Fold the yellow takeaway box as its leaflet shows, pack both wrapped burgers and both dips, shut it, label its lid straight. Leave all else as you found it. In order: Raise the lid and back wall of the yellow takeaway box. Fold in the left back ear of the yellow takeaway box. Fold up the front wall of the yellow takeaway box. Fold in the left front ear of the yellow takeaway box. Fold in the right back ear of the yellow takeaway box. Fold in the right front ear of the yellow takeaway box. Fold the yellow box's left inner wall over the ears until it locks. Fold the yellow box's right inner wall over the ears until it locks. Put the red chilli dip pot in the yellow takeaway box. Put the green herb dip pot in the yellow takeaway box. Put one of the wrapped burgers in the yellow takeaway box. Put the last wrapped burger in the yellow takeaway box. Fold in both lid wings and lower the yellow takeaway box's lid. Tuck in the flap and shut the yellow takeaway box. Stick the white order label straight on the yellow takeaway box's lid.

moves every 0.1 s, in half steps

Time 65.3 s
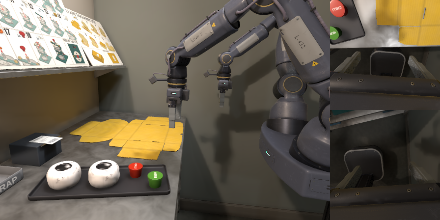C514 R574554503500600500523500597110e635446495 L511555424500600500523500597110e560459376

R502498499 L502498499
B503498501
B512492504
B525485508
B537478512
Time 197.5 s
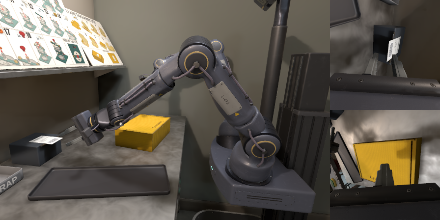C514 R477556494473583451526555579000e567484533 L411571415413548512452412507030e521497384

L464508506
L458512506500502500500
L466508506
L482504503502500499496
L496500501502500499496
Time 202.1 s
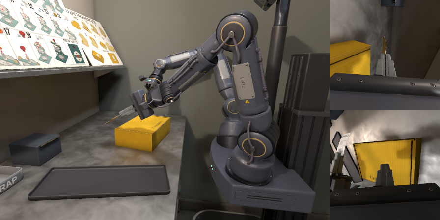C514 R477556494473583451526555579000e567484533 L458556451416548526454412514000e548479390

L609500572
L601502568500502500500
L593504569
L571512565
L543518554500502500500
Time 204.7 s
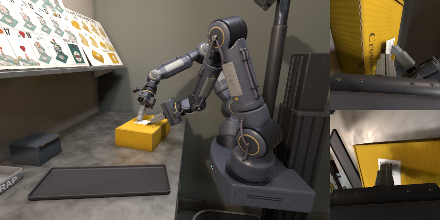C514 R470570473473583451526556579000e552488529 L486568470416548527455412515000e546479407

hold
L502498499500500500500
hold
hold
hold
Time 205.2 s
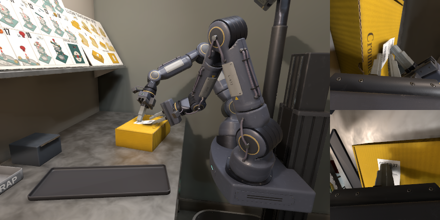C514 R470570473473583450526556579000e552488529 L485568470416548527455412515013e546479407

L504498499
L504496499
L510492497
L521488492
R504496499 L534486488
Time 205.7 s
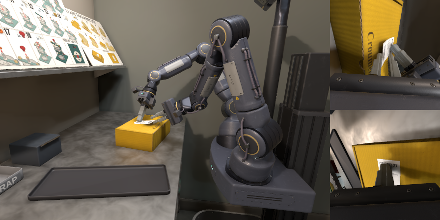C514 R470570473473583450526556579000e552488529 L488567470417548527454412515014e548478406

R506484498 L546482485
R521482492 L536472467498500494517
R541490484 L509462439496500485500
R543504483 L485458419494500479540
R524512491 L468464418494500481540
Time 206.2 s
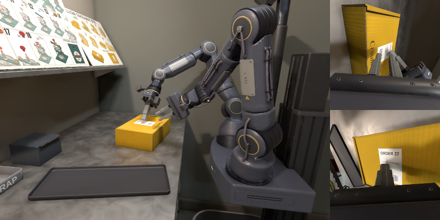C514 R477568471473583451526555579000e557486529 L492560458421556526447417517025e560476388

R508514498 L454468422495500483540
L448472423493500483540
R504496501 L448472423493500483526
R512484497 L448472421494500485500
R527482492 L448474423494500485500
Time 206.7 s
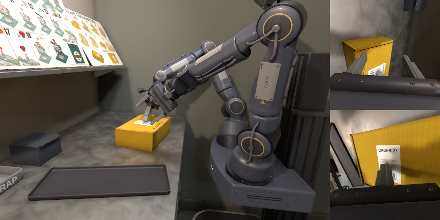C514 R478569471473583451526555579000e558485529 L479552438431569523435427521080e569477375

R546490485 L445472420493500483500
R544504487 L459478439496502487500
R525514493 L483488472
R508514498500498500500 L498498494
L502500501498500501500
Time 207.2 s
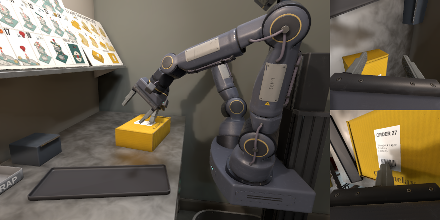C514 R486570468473583451526555579000e562483529 L470548425437575521429434523080e570478373

R503484503
R505454509
R515438529500500500540
R528442559500500500540
R538448581500500500540
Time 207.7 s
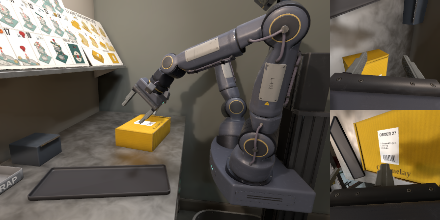C514 R488560475474583451525555579000e571481530 L470548425437575521429434523080e570477374

R542454588500500500540
R545456591500500500540
R545456591500500500540
R535466569502500499539 L502498499
R518484534
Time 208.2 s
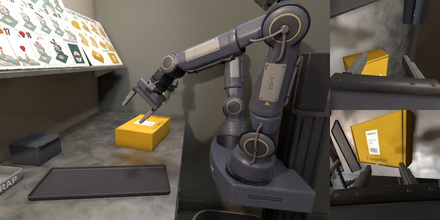C514 R499549497473583451525556579069e590478530 L471548425437575521429434523080e569477374

hold
hold
hold
hold
hold
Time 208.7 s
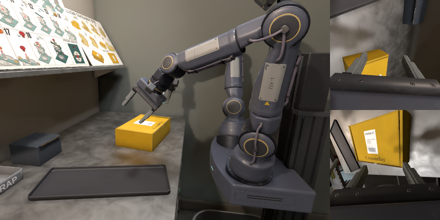C514 R499549498474583451525555580080e590478530 L470548425437575521429434523080e569477374

L502498499
hold
R502498499
hold
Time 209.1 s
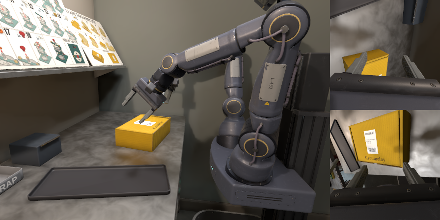C514 R499549498474583451526555580080e590478530 L470548425437575521429434523080e569477374

hold
hold
hold
hold
hold
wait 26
done
